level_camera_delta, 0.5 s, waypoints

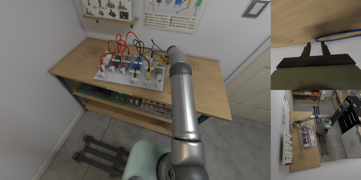R 366 589 828, 44 62 65, -83 1 56, 36. Base. Camera 1421, 0 80 59, 100 0 0

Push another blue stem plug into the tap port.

R510516517500500501500 B500500500
